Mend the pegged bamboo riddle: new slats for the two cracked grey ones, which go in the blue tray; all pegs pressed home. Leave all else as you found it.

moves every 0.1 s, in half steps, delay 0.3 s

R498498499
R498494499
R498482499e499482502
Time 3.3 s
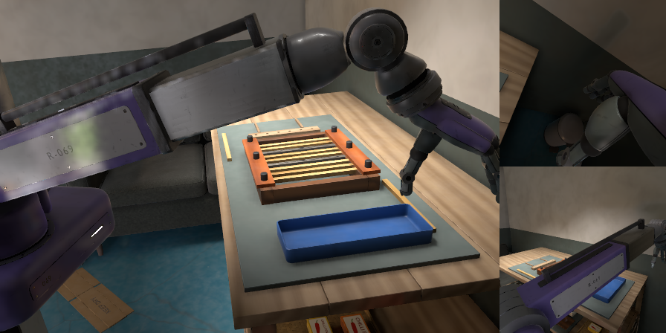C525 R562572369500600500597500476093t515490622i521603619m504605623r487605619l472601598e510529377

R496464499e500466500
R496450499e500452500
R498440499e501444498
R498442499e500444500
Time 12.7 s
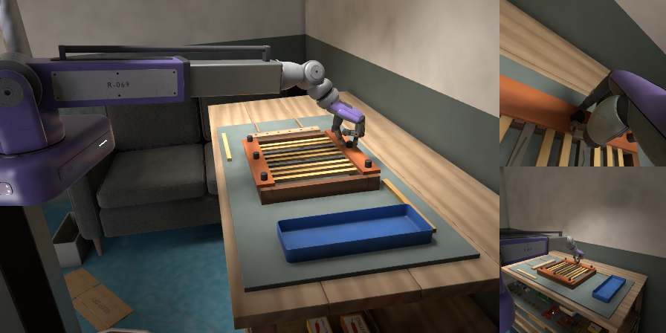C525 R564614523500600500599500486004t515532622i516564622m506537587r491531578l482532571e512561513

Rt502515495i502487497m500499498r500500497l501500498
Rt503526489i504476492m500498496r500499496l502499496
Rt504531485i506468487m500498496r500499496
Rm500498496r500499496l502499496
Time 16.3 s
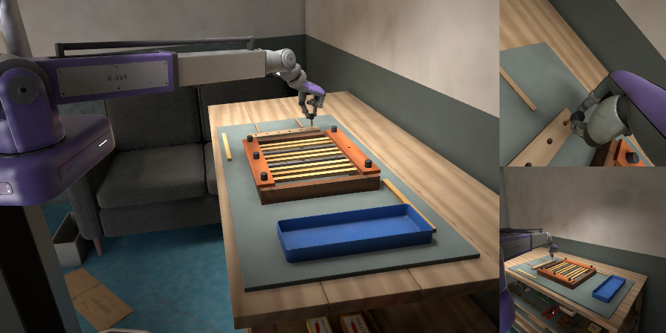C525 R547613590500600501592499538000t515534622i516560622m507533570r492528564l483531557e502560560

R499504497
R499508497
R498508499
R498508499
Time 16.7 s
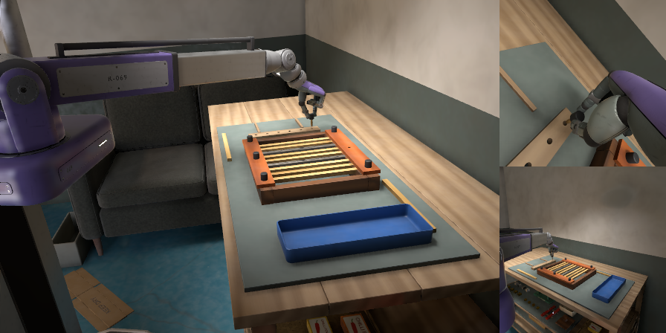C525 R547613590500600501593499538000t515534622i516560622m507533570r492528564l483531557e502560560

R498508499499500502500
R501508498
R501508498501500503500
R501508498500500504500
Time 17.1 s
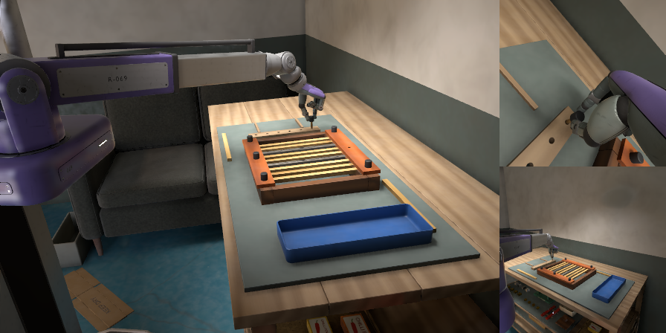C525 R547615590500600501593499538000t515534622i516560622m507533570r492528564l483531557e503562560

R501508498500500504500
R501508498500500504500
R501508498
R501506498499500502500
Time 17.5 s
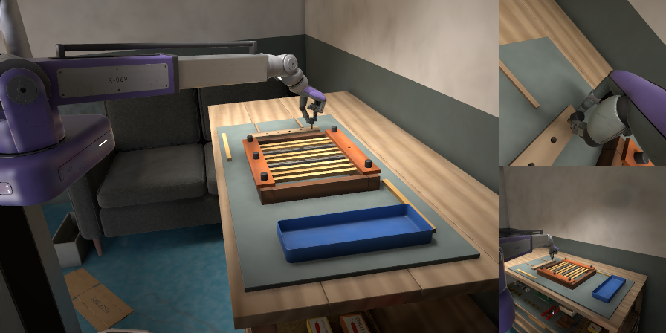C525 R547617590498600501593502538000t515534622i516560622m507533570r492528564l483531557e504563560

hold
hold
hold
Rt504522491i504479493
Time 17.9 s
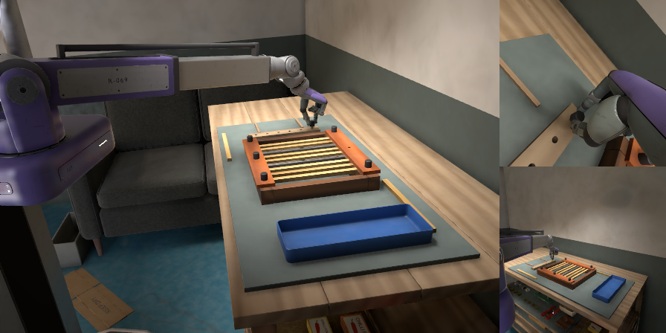C525 R547619590496600500592504538000t515534622i516560622m507533570r492528564l483531557e505564560

Rt501505499i501495499r500500499
Rt500499500i498501500r500500501
Ri491503500r499500500
Rt502500499i496502500r500500499
Rt501500499r500500499
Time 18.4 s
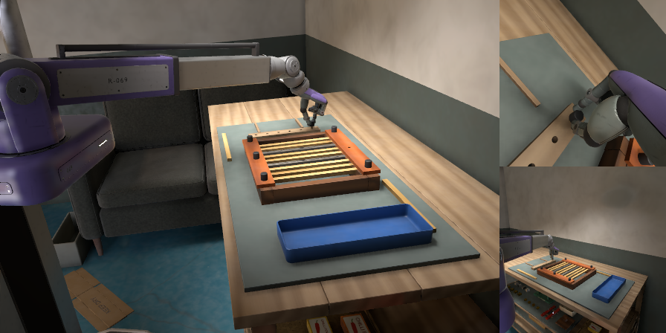C525 R547619590496600500592504538000t513534622i526558622m507533570r492528564l483531557e505565560

Rt501497499i499503500
Rt500493500i498507501m500501507r500500503l500500502
Rt500491500i498511501m500501506r499502508l499500508
Rm500502511r499502508l499500507
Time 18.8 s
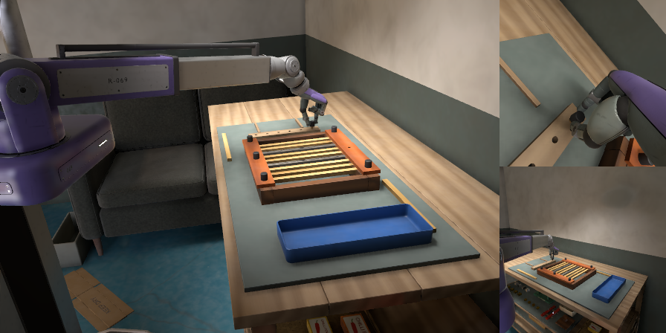C525 R547619590496600500592504538001t515532622i517562622m507533570r492528565l483531557e505565560

Ri500505500m500502506r499501505l499501509
Ri500501500m500503505r500501503
Rm500501503r500501503l500502505
Rm500501503r500501503l501501503
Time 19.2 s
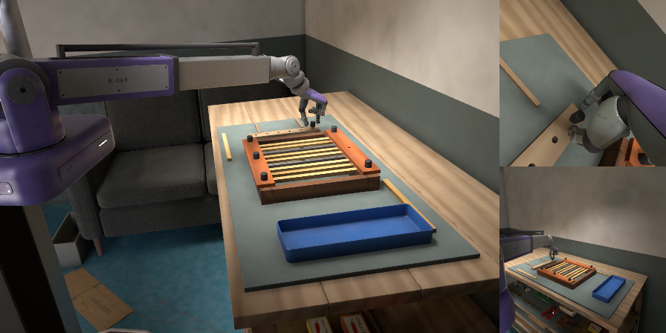C525 R547619590496600500592504538014t515524622i515572623m507534576r492529572l482530563e505565560

Rr500501503l500501502
Rm499501502l500501502
Rm499500502l500501502
hold
R499490497m500500502
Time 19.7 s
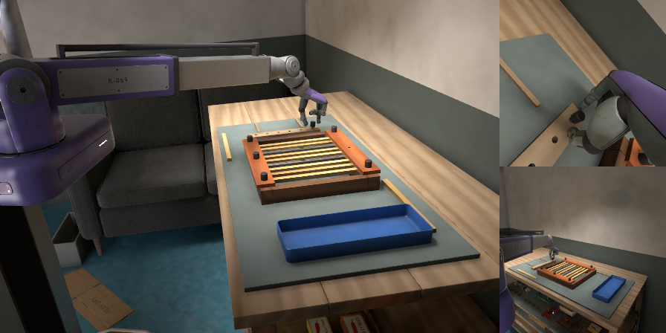C525 R547619590496600500592504538017t515522622i515573623m507536583r492531578l482532569e505565560

R499476497m500500502
R501458494
R503438482
R511428465
R522440440501500498500
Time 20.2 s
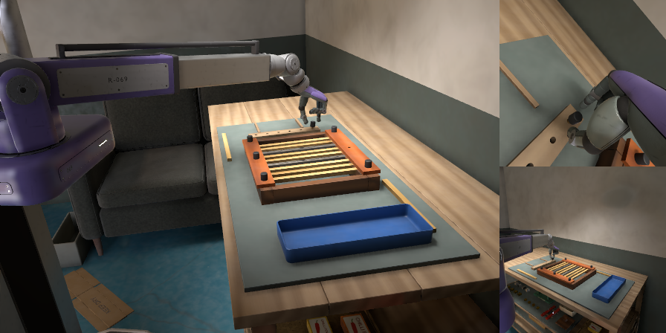C525 R547617590496600500592504538017t515522622i515573623m506536586r492531578l482533570e505563560

R530460419500500496500
R534480406
R534494406499500497500
R533504408499502497500
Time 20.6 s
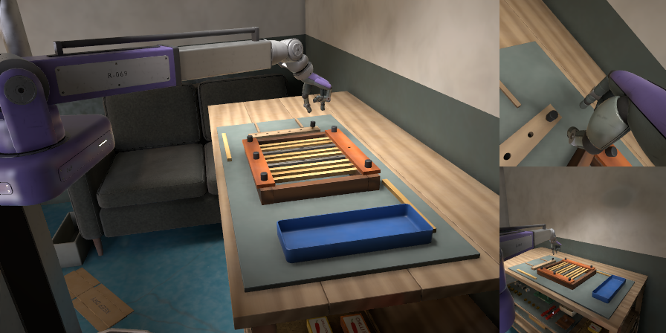C525 R551605581497600501593503538017t515522622i515573623m506536587r492531578l482533570e507553554

R527510422499502497500
R520516443499500497500
R510518467
R504512486
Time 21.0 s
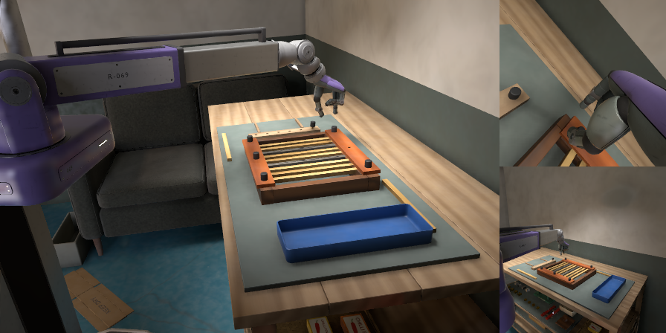C525 R558604563499600500593501537017t515522622i515573623m506536587r492531578l482533570e512552538

hold
R498498499
hold
hold
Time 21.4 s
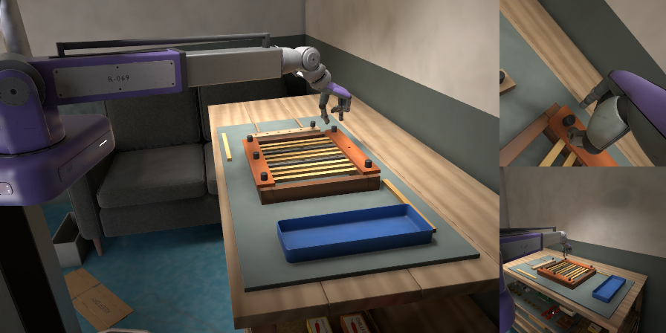C525 R560608558499600500593501538017t515522622i515573623m506536587r492531578l482533570e514555531

hold
R498510499501500498500t500502501i500494500
R497524501t500504500i501492499
R496530500t500505500i501492499
R496528498t500505500
R498516499t500504500i499500500
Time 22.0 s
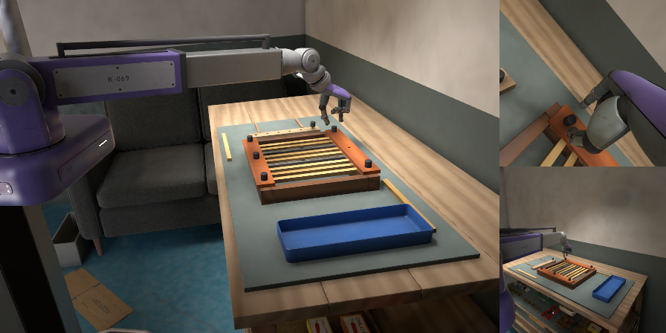C525 R560609558500600500593500538015t515523622i515570623m506536587r492531578l482533570e513556531

Rt500504500i500501500
R498498499t500504500
Rt500505500
Rt500505500i500501500
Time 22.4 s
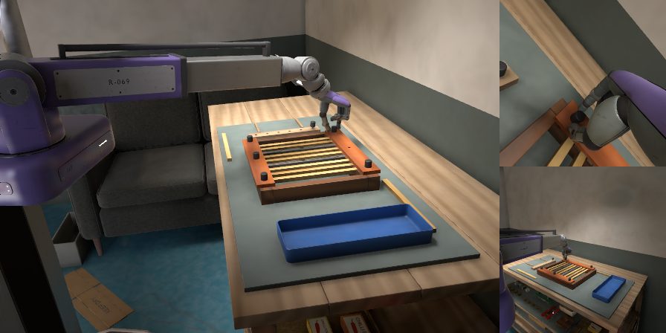C525 R560614558500600500593500538007t515528622i515565622m506536587r492531578l482533570e513561532

Rt500505500
Rt499500500
Rt500499500i500502501
hold
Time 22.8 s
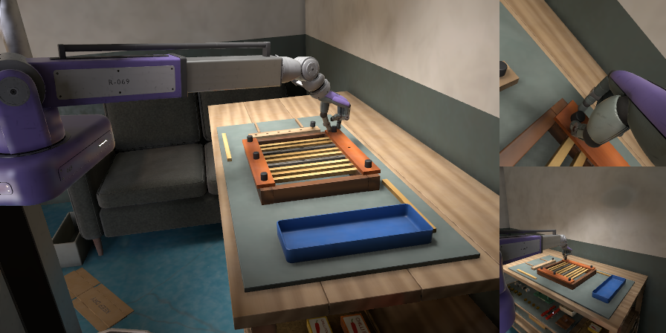C525 R560614558500600500593500538003t515533622i516565622m506536587r492531578l482533570e513561532

Rt501506498i500501500r500500499
Rt501518494i501488497m500499497r500499496l501499498
Rt503528488i503476493m500498496l501499496
Rt504532484i505471490m501498496r500499496l502499496
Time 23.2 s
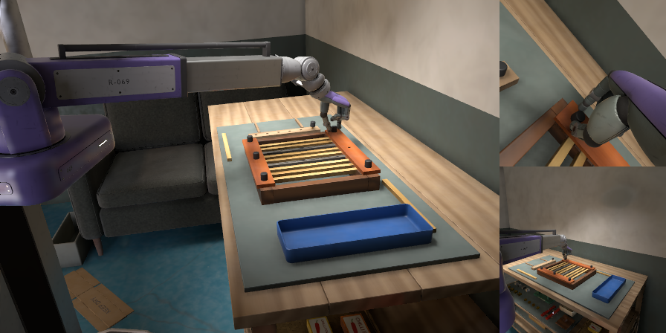C525 R560614558500600500593500538005t515532622i516567623m506536587r492531578l482533570e513561532

Rm501498496r500499496l502499496
Ri505473490m500498496r500499496l502500496
Rm500498496r500499496l501499496
Rm500499496r500499496l501499496
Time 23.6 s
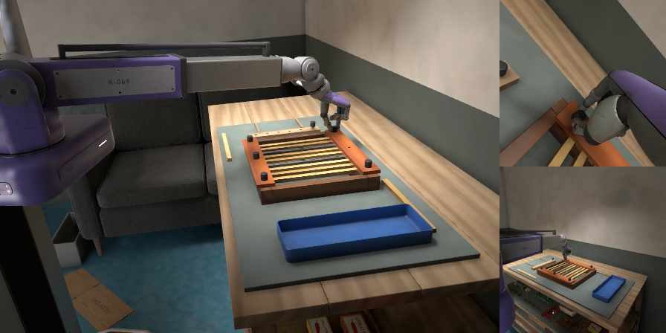C525 R560614558500600500593500538000t515537621i516563622m506534583r492530575l483531566e513561532

Rm500499496r500499496l500499496
Rm500499496r500499496
Rm500499496r500499496l500500498
R499496497m500499496r500499496l500501498
R499486497
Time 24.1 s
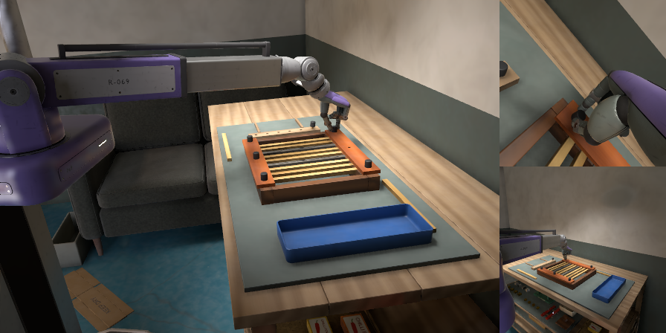C525 R559614558500600500593500538000t515537622i516563622m507533577r492529569l484530560e513561532

R499476497m500500497r500500497
R501468498
R501466498
R511474500m500501498r500501498
R525490502
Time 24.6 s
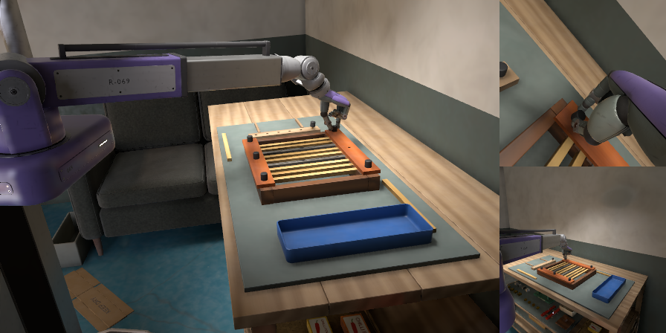C525 R560613558500600500593500538000t515537622i516563622m507532573r492528566l483531557e513560532

R536498502
R539500500
R533506499
R525516498
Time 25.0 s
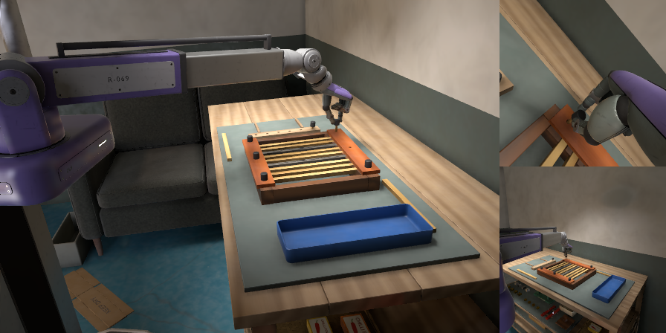C525 R562609558500600500593500538000t515537621i516563622m507533571r492529564l483531557e516556532

R512522498
R503524499
R496516498
hold
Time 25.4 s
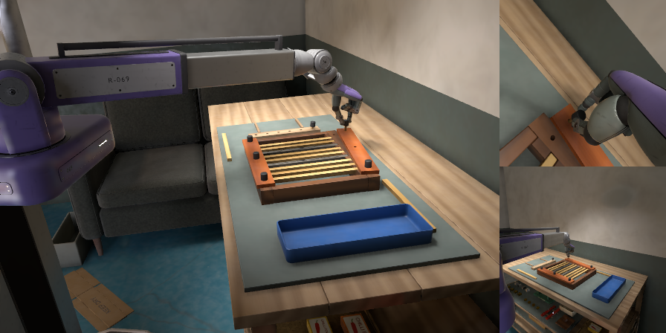C525 R569610559500600500593500538000t515537621i516563622m507533570r492529564l483531557e522558533

hold
hold
Rt502516493i502486496
Rt500501500i500501500r500500499
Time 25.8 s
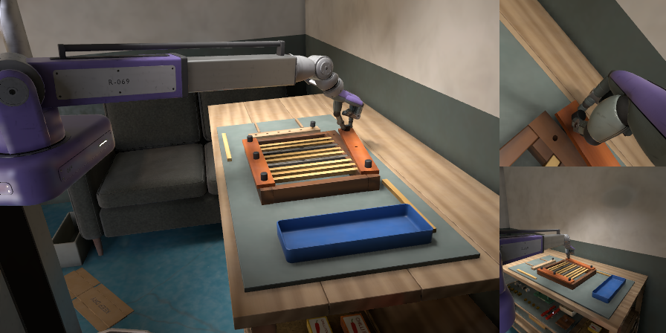C525 R570614558500600500593500538000t515537621i516563622m507533570r492529564l483531557e523561533

Rt500499500r500500499
Rr499500500
Rt500499500i500499500r499500500
Rt500499500i500501500r500500499
Rt500495499i500505500m500500501r500500501l500500501
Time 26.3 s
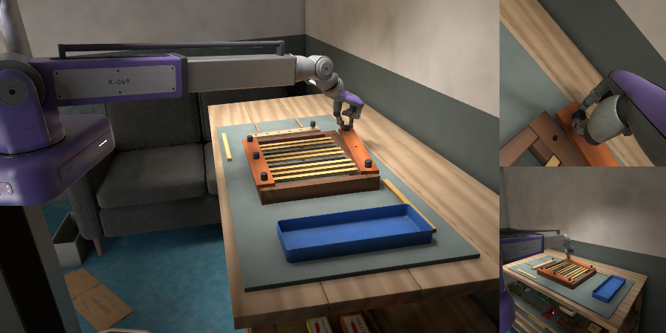C525 R570614559500600500593500538000t515536622i515565622m507533570r493529564l483531557e523561533

Rt501487499i500511500m500502505r500500503l500500502
Rt501488500m500501510r499502510l500500509
Rm500500509l500500506
Ri500501500m499501509l500501509
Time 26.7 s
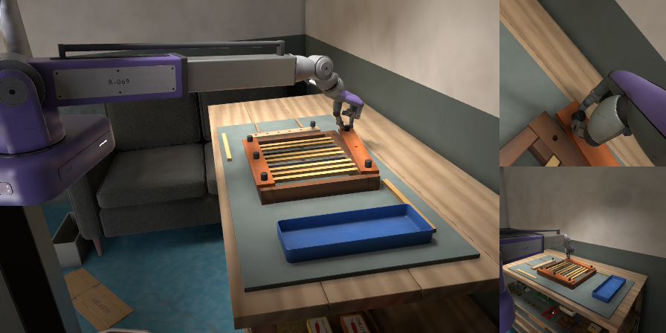C525 R570614559500600500593500538001t515534622i516566623m507533571r492529565l483531557e523561533

Ri500499500m499502505r500501503
Ri500498500m500503505r500501503l500501503
Rt500501500i500497500m500501503l500501502
R498496499m500501503r500500502l500501502
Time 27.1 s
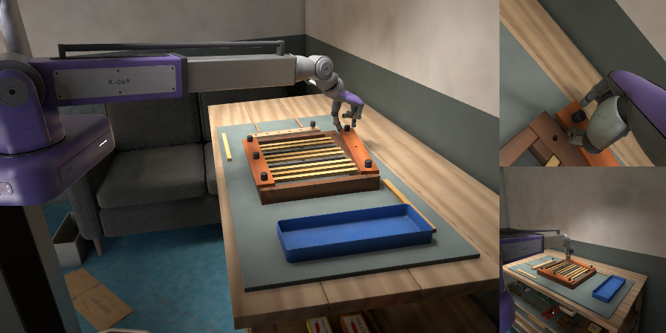C525 R570614559500600500593500538018t515522622i515576623m507534581r492530574l483531564e523561533

Rl500501503
R498484499i499499500
R499464497
R483450488501494498500l500500501
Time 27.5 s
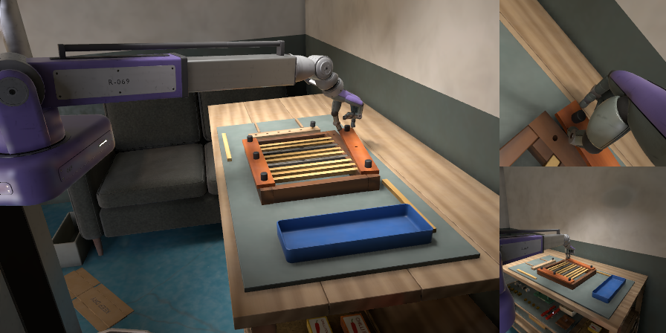C525 R570614559500600500593500538017t515523622i516573623m506536586r492531578l482532568e523561533

R459452474500480500500
R434462461500468500500
R424474454500462500500
R419488450500460500500
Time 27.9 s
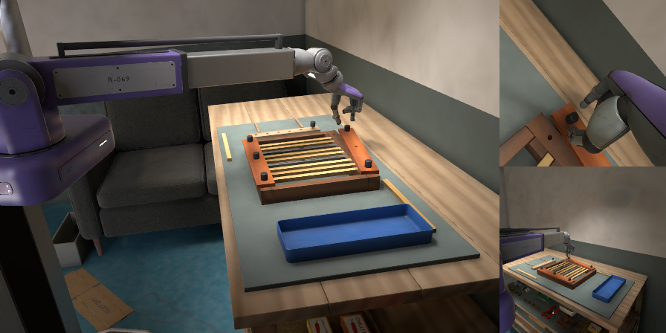C525 R568608557501600500592499540017t515523622i515573623m506536586r492531579l482532570e522556532

R417494449499458502500
R417498449499458502500
R417498449499458502500
R417500449501458503500
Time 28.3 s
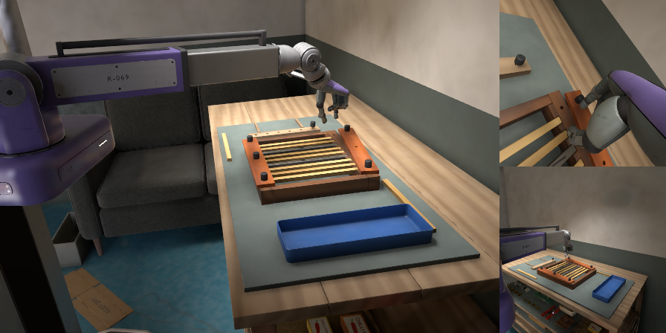C525 R553603549501600500578499562017t515523622i515573623m506536586r492531579l482532570e511552519

R416500448501458503500
R416500448501458503500
R417500449499458502500
R419500450499460502500
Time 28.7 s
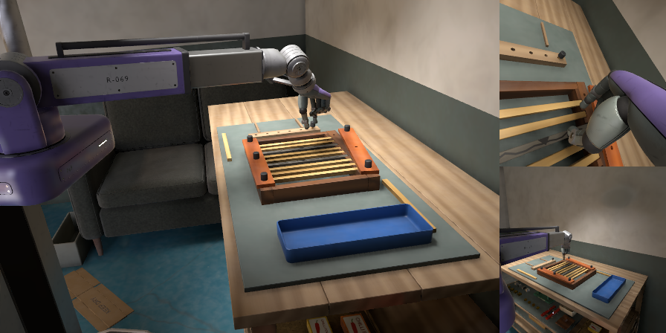C525 R537603539501600500557499582017t515523622i515573623m506536586r492531579l482532570e501551506

R417500449499460502500
R417500449499458502500
R417500449499458502500
R419502450499458502500
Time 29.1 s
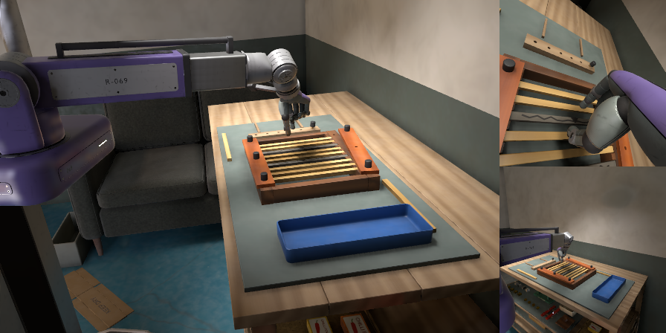C525 R521603529501600500532500595017t515523622i515573623m506536586r492531579l482532570e492551495

R421506451499460502500
R435514459499466502500
R455520472499474502500
R476518485499482502500
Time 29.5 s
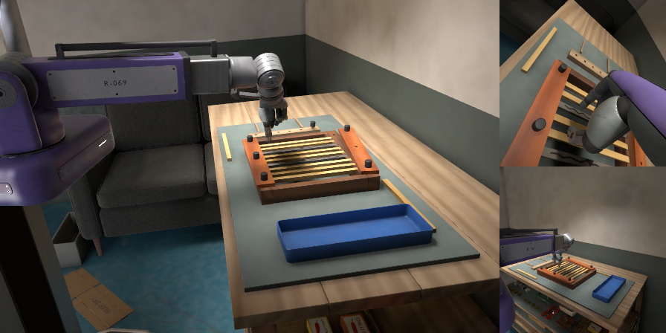C525 R505604520502600500504500600017t515523622i515573623m506536586r492531579l482532570e483551486

R491510492
hold
hold
hold
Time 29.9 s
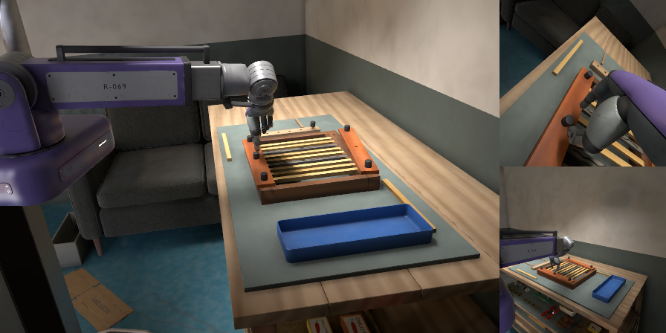C525 R497607515502600500488500599017t515523622i515573623m506536586r492531579l482532570e479554482

R498512499501500503500t499501500i500501500
R497526501500500504500t499504500i500497500
R498532499t500504500
R498528499t500504500
R498518499t500504500i500498500
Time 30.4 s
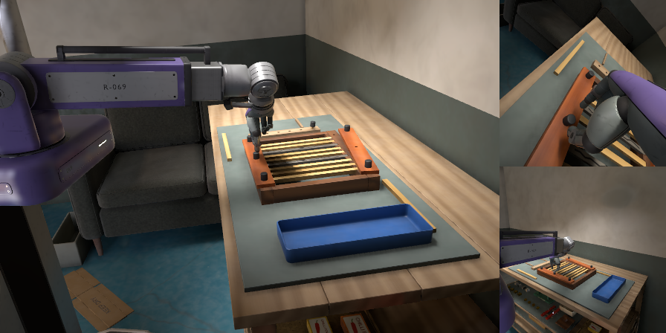C525 R497608515501600500488500599017t515523622i515573623m506536586r492531579l482532570e479555481

Ri500498500
Rt500503500
R499498497t500504500i500498500
Ri500497500
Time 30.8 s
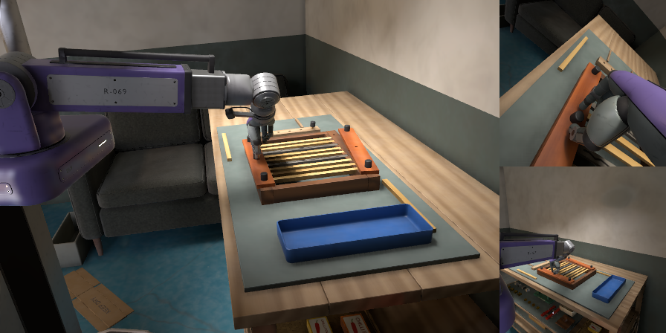C525 R497614515499600500488500599011t515528622i515570623m506536586r492531579l482532570e480560482

Rt500504500
Rt500504500i500497500
Rt500504500i501496499
Rt500499500i501495499
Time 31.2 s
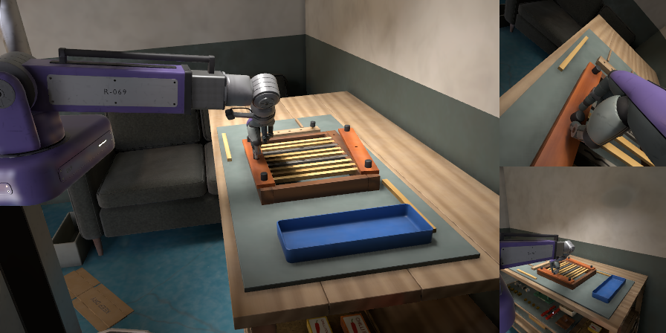C525 R497614515499600500488500599005t515532622i515567623m506536587r492531579l482532570e480560482

Rt500498500i500497500
Rt501506498i500499500r500500499
Rt502519493i502487497m500499497r500499496l501499498
Rt504530486i505475491m500498496l501499496
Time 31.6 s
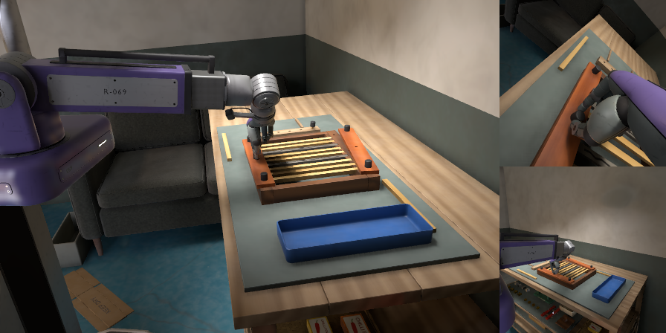C525 R497614515499600500488500599002t515533622i516563622m506536587r492531579l482532570e480560482

Rt504530485i505471488m500498496r500499496l502499496
Rt504531484i506469487m500498496r500499496l502499496
Rm500498496r500499496l501499496
Rm501499496r500499496l501499496
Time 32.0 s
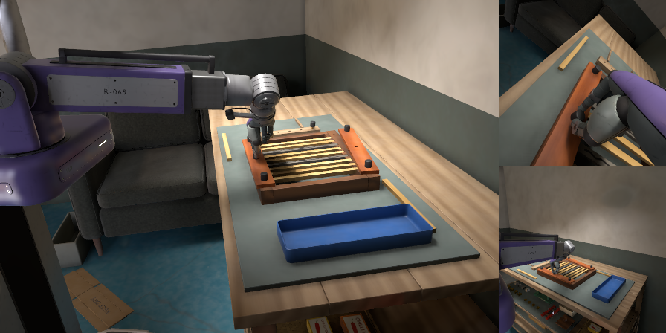C525 R497614515499600500488500599000t515535621i516562622m506536584r492531576l482532568e480560482

Rm501499496r500499496l501499496
Rm500499496r500499496l501500497
Rm500499496r500499496l500500497
Rm500499496r500499496
R498490499m500499496r500499496l500500498
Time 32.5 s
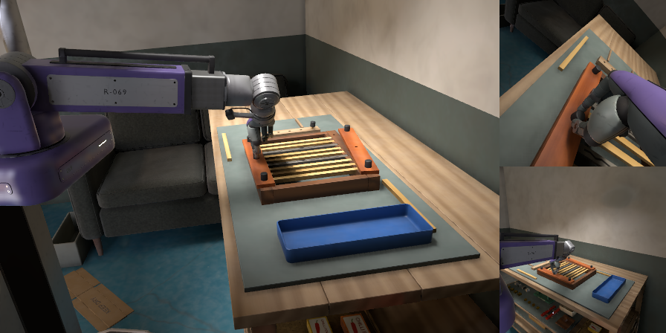C525 R497614515499600500488500599000t515536621i516562622m507533578r492529571l484530561e480560482

R498482499
R498470499m500500497r500500497l500501499
R499458497
R499448497
R497446501t505531484m500500498r500501498
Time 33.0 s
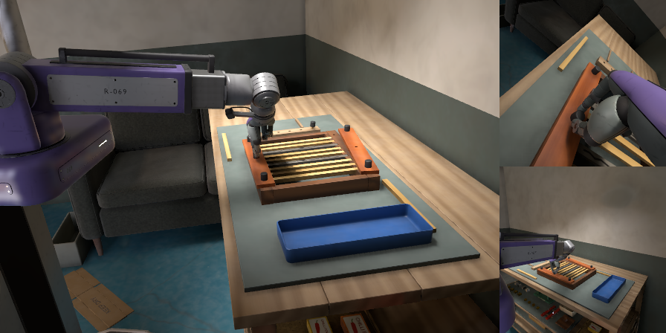C525 R497613515499600500488500599000t515535622i516561622m507532573r492528567l483530558e480559482

R498454521
R498462545
R500474576
R501484598
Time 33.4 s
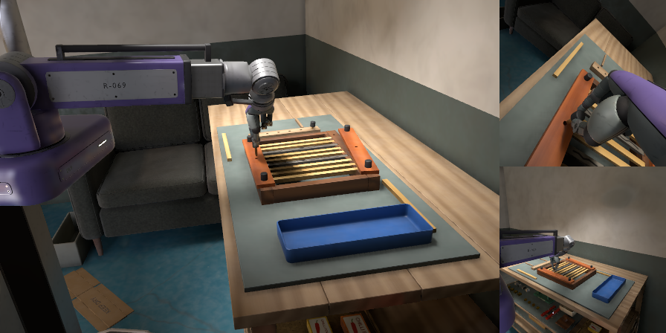C525 R497604515499600500488500599000t515536621i516562622m507532571r492528565l483531557e480552482

R501492609
R500494611
R498498610
R499498613
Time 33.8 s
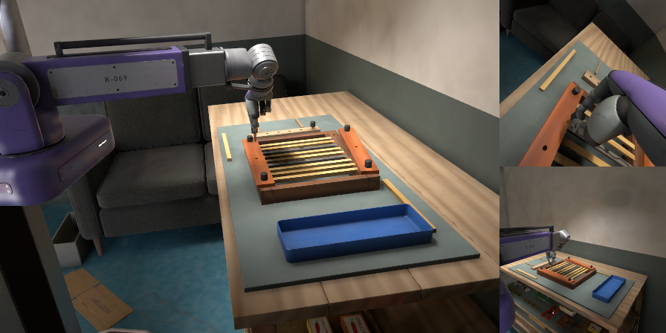C525 R497599529499600499488500599000t515536621i516562622m507532570r492529565l483531557e481547494

R500500611
R500502611
R500510611
R500520607502500501500
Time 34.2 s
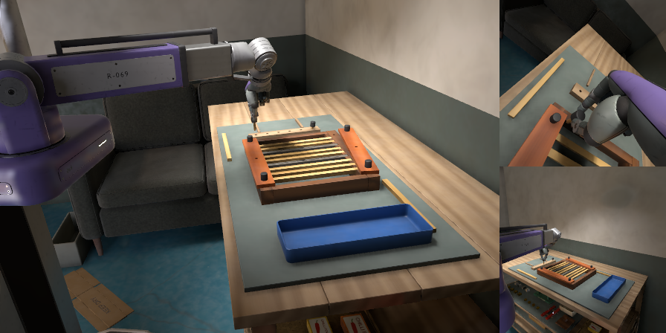C525 R497598552499600499488501599000t515536621i516562622m507532570r492529565l483531557e482547513

R499542593
R500560572
R498560540
R499550517
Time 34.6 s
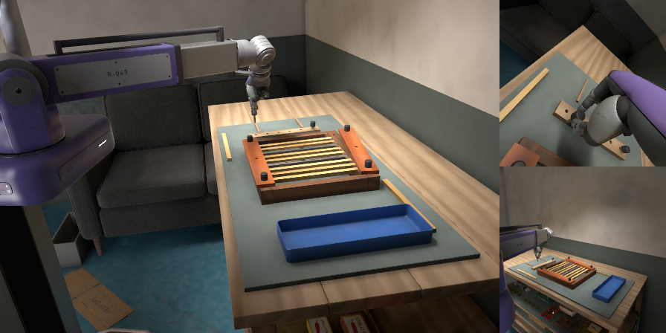C525 R497600574498600499488501599000t515536621i516562622m507532570r492529565l483531557e484549532

R499528502
R499510497
hold
hold
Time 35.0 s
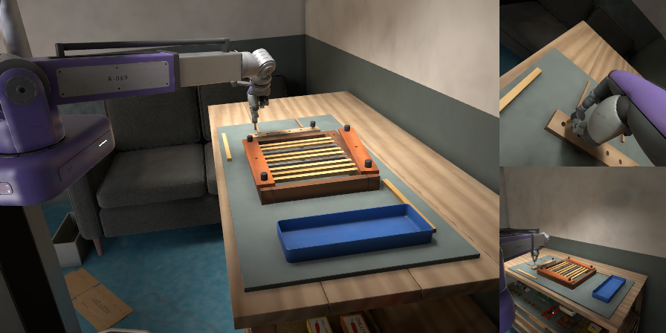C525 R497612584498600499488500599000t515536621i516562622m507532570r492529565l483531557e485558542

hold
R498500499
R499506497
R499510497
R501510498
